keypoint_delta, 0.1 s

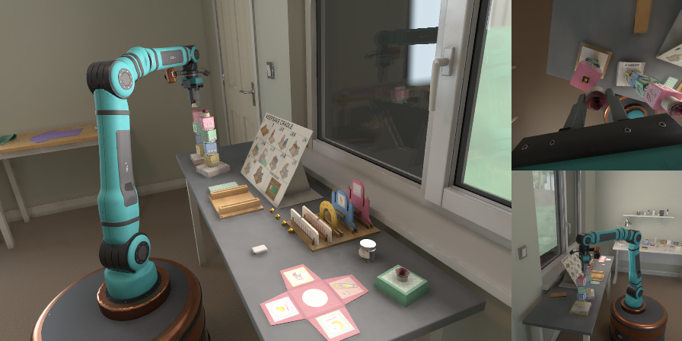R -318 241 1653, 0 100 0, 77 0 -64, 36. Base. Camera 553, -3 35 94, 100 7 0

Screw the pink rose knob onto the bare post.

R501500511506501491493501510 B500500500
